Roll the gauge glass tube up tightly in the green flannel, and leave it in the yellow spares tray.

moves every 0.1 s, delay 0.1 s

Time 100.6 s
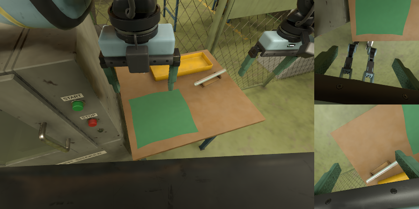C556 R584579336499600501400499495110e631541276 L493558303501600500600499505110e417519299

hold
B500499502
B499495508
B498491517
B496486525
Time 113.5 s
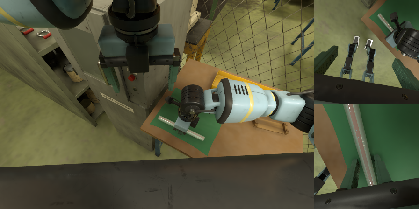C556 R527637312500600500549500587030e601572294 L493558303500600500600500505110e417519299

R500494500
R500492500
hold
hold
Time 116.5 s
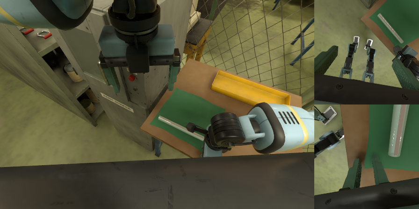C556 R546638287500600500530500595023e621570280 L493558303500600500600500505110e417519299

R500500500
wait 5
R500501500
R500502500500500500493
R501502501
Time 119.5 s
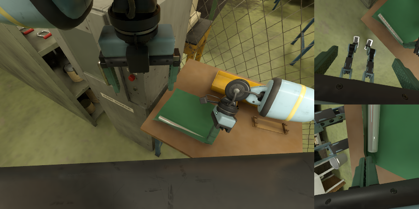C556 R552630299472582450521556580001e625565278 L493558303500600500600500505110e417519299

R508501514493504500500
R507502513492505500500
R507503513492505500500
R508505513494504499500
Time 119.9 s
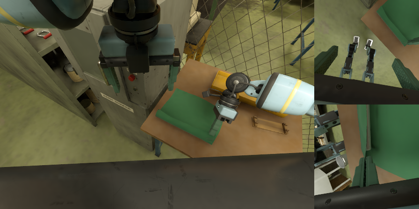C556 R555630305469577444526564573001e622567281 L493558303500600500600500505110e417519299

R508507512497504497500
R506508510499505496500
R504507507500505495500
R500506499501504495500
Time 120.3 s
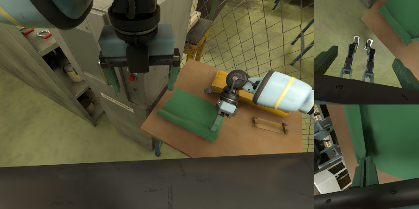C556 R558633310468575443533566568001e620568283 L493558303500600500600500505110e417519299

R497504492503502496500
R496502491503501498500
R497500494502500499500
R499500497
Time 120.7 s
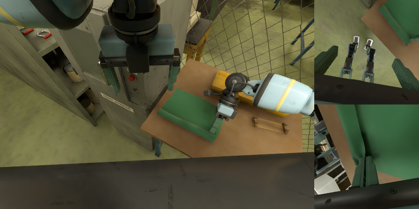C556 R557635307470579446538562569001e622567281 L493558303500600500600500505110e417519299

R500500499
hold
hold
R500499500500500500513
R501498501
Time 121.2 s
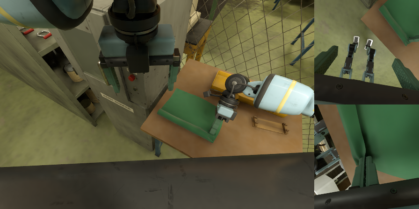C556 R557634307470579446538561569001e622567281 L493558303500600500600500505110e417519299

R501497503e501495502
R502495504
R504489507
R506484510
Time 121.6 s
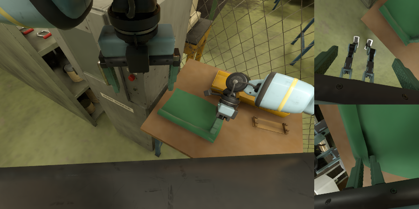C556 R558632308470579446538561569014e622565281 L493558302500600500600500505110e417519299

R505479510
R501477507501500499486
R491484503509500494500
R480493500518500489500
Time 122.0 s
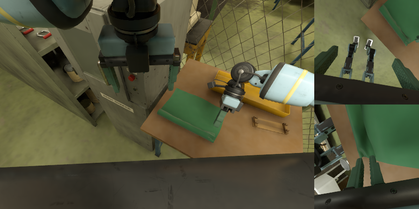C556 R559623312472581449540559571000e623561282 L493558302500600500600500505110e417519299

R472500498525500486500
R468503499528500485500
R467503499529500484500
R467503499530500484500
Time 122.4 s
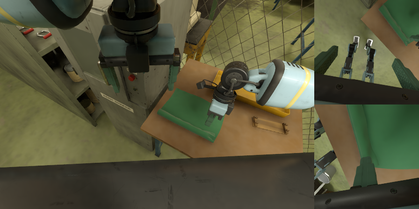C556 R546623311492598484548518586000e618559288 L493558302500600500600500505110e417519299

R467502500529500484500
R467500500529500484500e446506533
R467499500530500484500e435506532
R469500500528500485500e428500528
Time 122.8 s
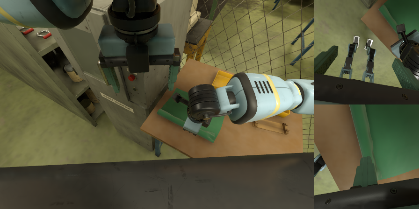C556 R532624310516595528546468583000e595562301 L493558303500600500600500505110e417519299

R478508499519500490500e442495519
R489515500510500495500e464495510
R497516500504500498500e481498504
R499512500e491498502
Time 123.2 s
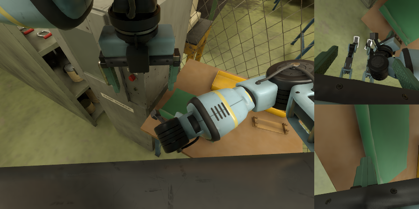C556 R524628310528582550540443571000e577560307 L493558303500600500600500505110e417519299

R500507500
hold
hold
hold
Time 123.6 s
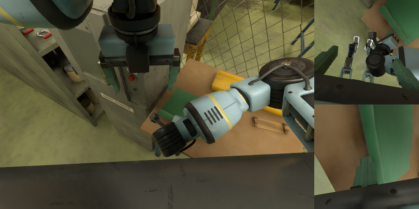C556 R523631310528582550540442571000e577560307 L493558303500600500600500505110e417519299

R501509502
R502516504
R504511506
R504501507
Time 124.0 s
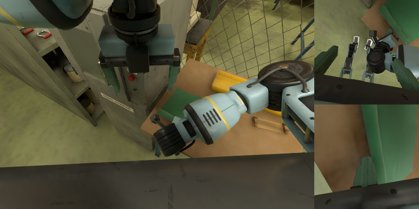C556 R524635312528582550540443571000e577562306 L493558303500600500600500505110e417519299

R504497507
R504497507
R505498508
R505498508
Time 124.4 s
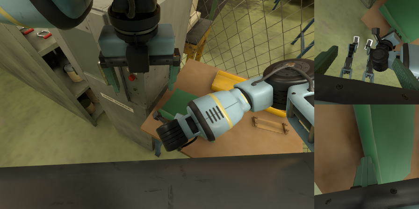C556 R526634315528582550540443571000e580560307 L493558303500600500600500505110e417519299

R504497507
R504497507
R504497508
R504497508
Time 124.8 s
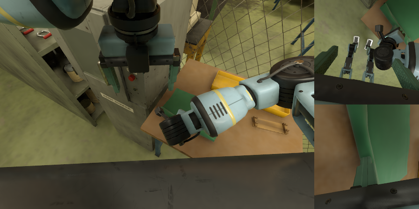C556 R528633319528582550540443571000e582558306 L493558303500600500600500505110e417519299

R504498508
R504498507
R505497507
R505497508
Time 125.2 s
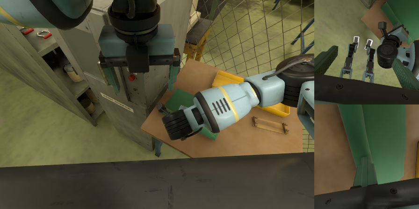C556 R530632322528582550540443571000e585556306 L493558303500600500600500505110e417519299

R504497508
R503497506
R500495499
R495493491
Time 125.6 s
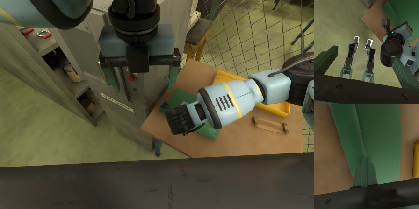C556 R531630324528582550540443571000e586555306 L493558303500600500600500505110e417519299

R489498482
R487506477e482510502
R491515485e485511501
R498518497
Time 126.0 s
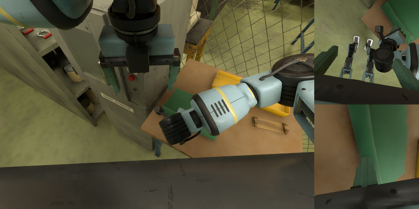C556 R527632316528582550540442571000e581558307 L493558303500600500600500505110e417519299

R503512504
R506502508
R506496511
R505496511
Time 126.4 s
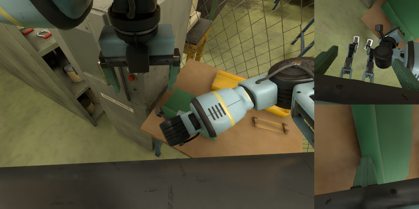C556 R528635319528582550540443571000e582558306 L493558303500600500600500505110e417519299

R505496510
R506497510
R506497510
R506496510
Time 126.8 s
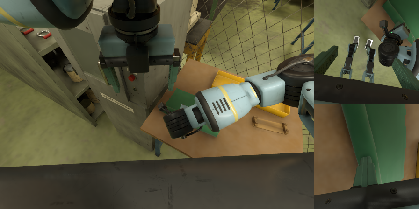C556 R531633324528582550540443571000e585556306 L493558303500600500600500505110e417519299

R506496510
R506497510
R506497510
R505496509
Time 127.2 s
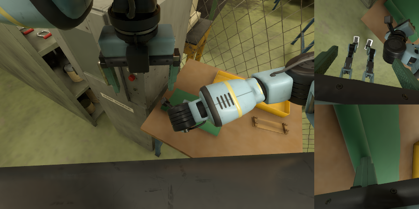C556 R534631328528582550540443571000e588554306 L493558303500600500600500505110e417519299

R500493500
R493492489
R486498477
R483505471
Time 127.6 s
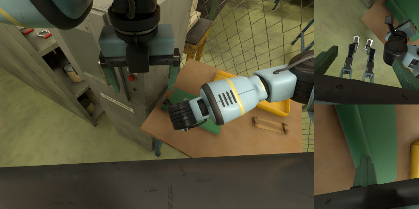C556 R531629324528582550540443572000e586554306 L493558303500600500600500505110e417519299

R488505480
R496502493
hold
hold
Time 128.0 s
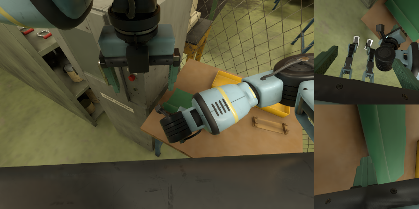C556 R528631319528582550540443571000e583557307 L493558303500600500600500505110e417519299

R504510506e501500500
R508517511499500499500
R510510516
R511498519
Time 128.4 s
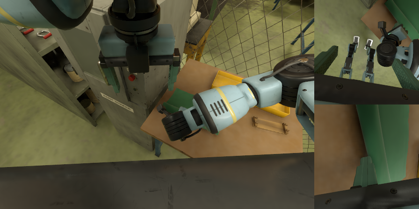C556 R531635323529582550539443572000e584557306 L493558303500600500600500505110e417519299

R511492521
R512492521
R512492521
R511492519
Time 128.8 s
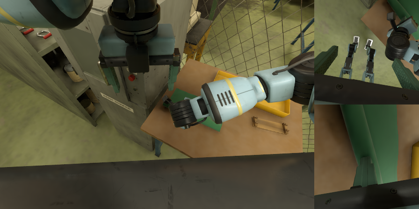C556 R536631332529582550540443572000e590553305 L493558303500600500600500505110e417519299

R503492506
R495493492
R488499479
R485507474
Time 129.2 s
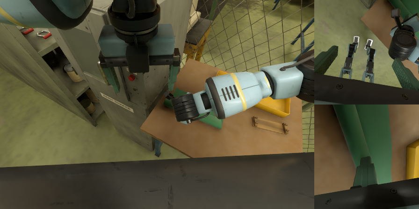C556 R535629330528582550540443572000e589552305 L493558303500600500600500505110e417519299

R491515484
R499518497e494509500
R505509510e502500499
R510498517e509493498
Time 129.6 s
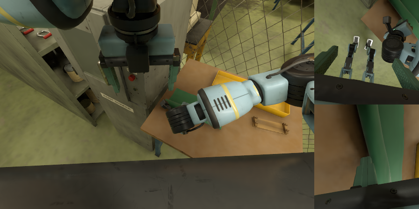C556 R533635328529582550539443572000e587556306 L493558303500600500600500505110e417519299

R512493521e512490498
R512492521e512490498
R512492522e511490498
R511492520
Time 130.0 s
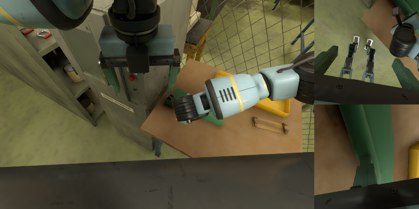C556 R539632337528582550540443572000e592551305 L493558303500600500600500505110e417519299

R504492506
R495493491
R488499479
R485507474
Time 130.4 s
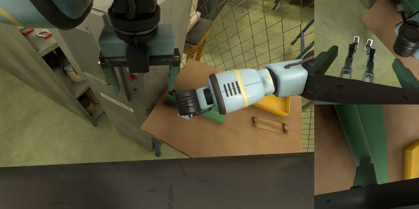C556 R537629335528582550540443572000e591551305 L493558303500600500600500505110e417519299

R491515483
R499518497
R505509510
R509498517
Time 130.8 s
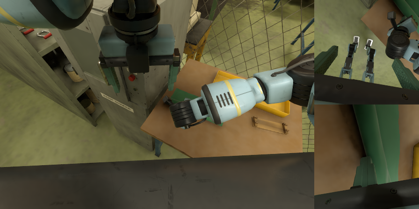C556 R536635332529582550539443572000e589555305 L493558303500600500600500505110e417519299

R512492521
R513492522e510488498
R513492522e508489498
R510492519e506491499
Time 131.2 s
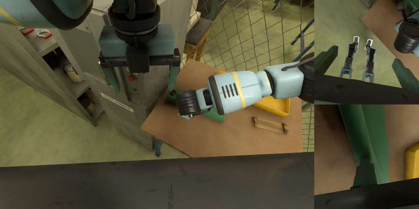C556 R541632342528582550539443572000e593551304 L493559303500600500600500505110e417519299

R503492505
R494493489
R486498476
R482506470
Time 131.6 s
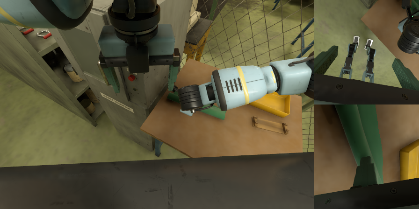C556 R539629339528582550540443572000e593550305 L493558303500600500600500505110e417519299

R488506479
hold
hold
hold
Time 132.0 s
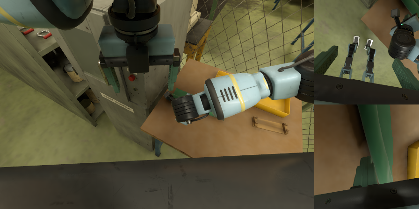C556 R536631333528582550540443572000e590552305 L493558303500600500600500505110e417519299

R503510506
R506517512500500501500
R509510517
R511497519
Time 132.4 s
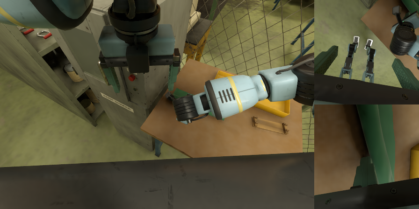C556 R539635338528582550540443572000e592554304 L493558303500600500600500505110e417519299

R512492521
R512492521
R513492522e506490499
R511492519
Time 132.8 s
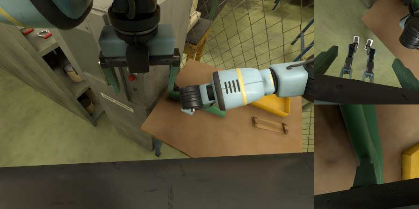C556 R544631347528582550540443572000e595550304 L493558303500600500600500505110e417519299

R503492506
R494493491
R488499478
R485507474
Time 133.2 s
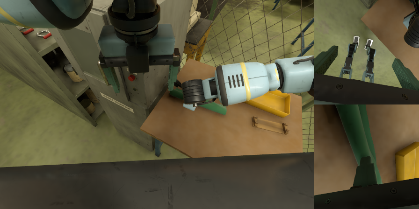C556 R543629345527582550540443572000e595549304 L493558303500600500600500505110e417519299

R490515483
R498518497
R506510509
R510498517
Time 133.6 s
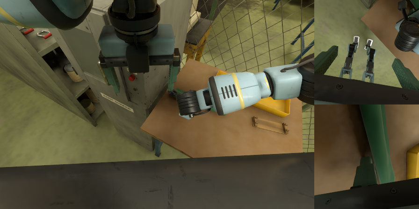C556 R541635342528582550540443572000e593553304 L493558303500600500600500505110e417519299

R512492521
R513492522e506490499
R512492522
R511492519
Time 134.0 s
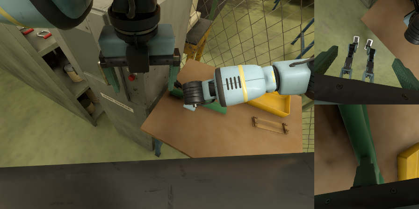C556 R547631352528582550540443572000e596549303 L493558303500600500600500505110e417519299

R503491506
R495493491
R487500478
R485507474
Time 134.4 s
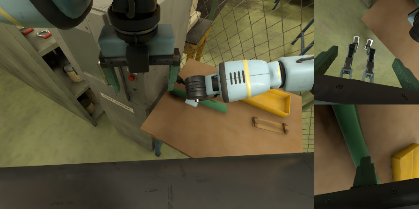C556 R545629349527582550540443572000e596548303 L493558303500600500600500505110e417519299

R490515483
R498518497
R506510509
R510498517
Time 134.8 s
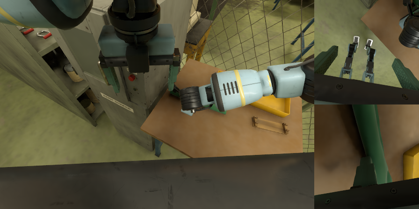C556 R544635346528582550540443572000e594552304 L493558303500600500600500505110e417519299

R512492521e504490499
R512491522
R512492521
R512492520
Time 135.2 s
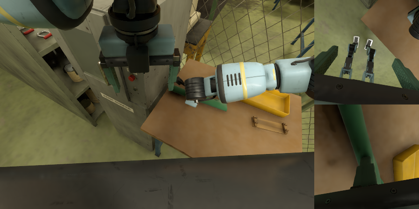C556 R549632356528582550540443572000e596549303 L493559303500600500600500505110e417519299

R507487512496501502500
R501485502491501505540
R498489496484500509540
R497495494478500513540
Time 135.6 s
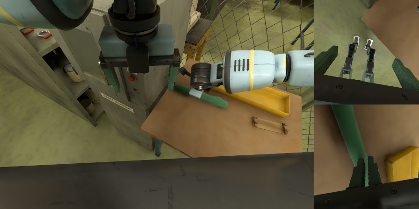C556 R551626358522590538544457578022e600545302 L493559303500600500600500505110e417519299

R496499493476500514500
R496500493477500513500
R496499494481500511500
R497499496487500508500
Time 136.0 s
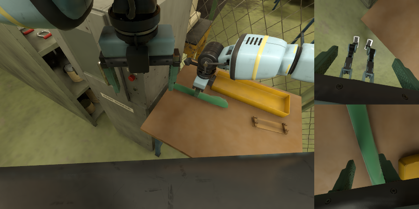C556 R549626356503600506549494587048e600547302 L493559303500600500600500505110e417519299

hold
hold
R500500500500500500500
R500500500
R500501500500500500504
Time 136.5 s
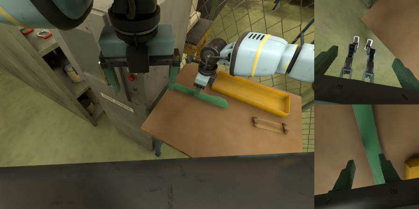C556 R549626355500600500549500587048e600548302 L493559303500600500600500505110e417519299

R502504503500498500500
R504508507500497500500
R505513509499497499500
R505517508499496499500
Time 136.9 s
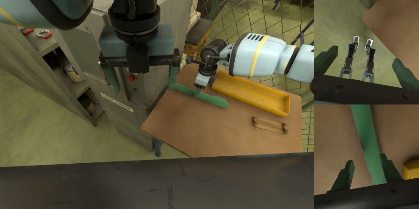C556 R550628357500600500547500588052e598550303 L493559303500600500600500505110e417519299

R502517504
R500515499
R498511496
R498507497
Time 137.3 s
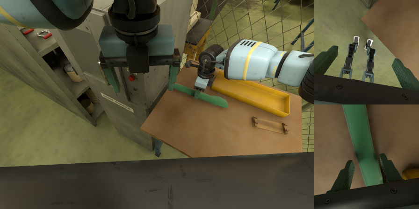C556 R550635358500600499544501590052e596553303 L493559303500600500600500505110e417519299

R498503498
R499501499
hold
R501500500500500500465
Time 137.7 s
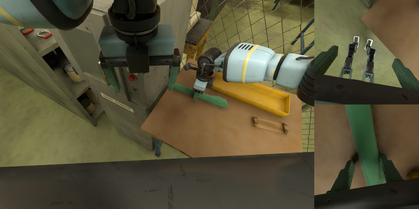C556 R550636358500600499544500590052e596554303 L493559303500600500600500505110e417519299

hold
R500500500
hold
hold
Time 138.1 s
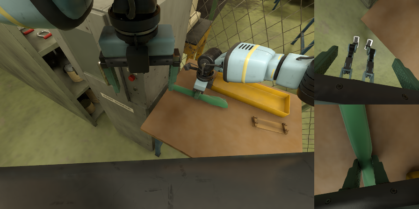C556 R550636358500600499544500590023e596554303 L493559303500600500600500505110e417519299

hold
R500500500500500500492
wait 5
R500495500
R500488500
R500477500
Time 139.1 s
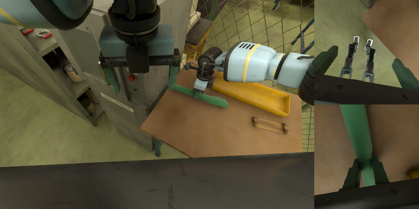C556 R550634357500600499544500590023e597552303 L493559303500600500600500505110e417519299

R501468500
R504464501e509479498
R510467502e510480497
R524478504500501500500
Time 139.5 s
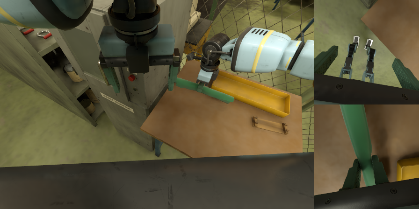C556 R552619358500600500544500590023e601544302 L493558303500600500600500505110e417519299

R538489506
R550496507500502500500
R556498508500502500500
R558500509500502500500
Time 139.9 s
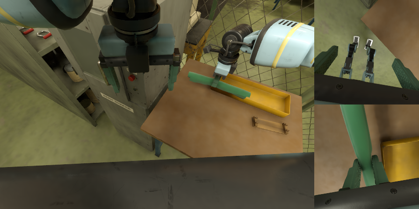C556 R573616361500600500546500589023e611543296 L493558303500600500600500505110e417519299

R557501509500502500500
R557501508500502500500
R557500508500502500500
R557500509500502500500e504501496
